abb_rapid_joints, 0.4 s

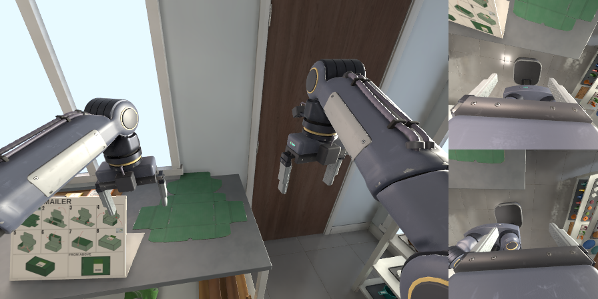R joints 88 -18 75 69 -3 111 -14, 340 -289 476, 0 0 -100, 0 -100 0, 110. L joints -30 22 1 66 -18 103 29, 434 101 412, 0 0 -100, 0 -100 0, 110. Torso joints 579. Base. Head -14 28. Camera 60 -23 741, 86 -21 -47, -24 -97 0
T_ROB_R: MoveAbsJ [88.4,-17.6,75.0,68.8,-2.6,111.1,-14.4], vmax, fine, tool0;
T_ROB_R: g_MoveTo 110.0;
T_ROB_L: MoveAbsJ [-30.4,21.5,1.1,65.9,-17.8,102.8,29.1], vmax, fine, tool0;
T_ROB_L: g_MoveTo 110.0;
Set_torso [578.7];
Set_base [0.0,0.0,0.0];
Set_head [-14.0,27.8];

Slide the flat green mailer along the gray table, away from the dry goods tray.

T_ROB_R: MoveAbsJ [88.3,-17.6,75.0,68.8,-2.6,111.2,-14.4], vmax, fine, tool0;
T_ROB_L: MoveAbsJ [-30.4,21.5,1.1,65.9,-17.9,102.8,29.1], vmax, fine, tool0;
Set_base [16.0,-106.5,5.0];
